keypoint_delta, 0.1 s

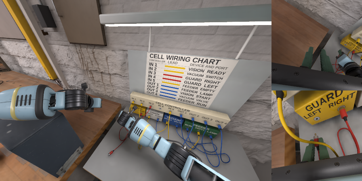R -53 580 483, 4 72 69, 89 29 -36, 13. L -234 386 409, 1 75 66, 100 -1 0, 21. Base. Head 0 34. Camera 641, 0 56 83, 100 0 0

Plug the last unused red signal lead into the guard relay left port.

R507501519516503496494496504 L500501500500500500500500500 B500500500
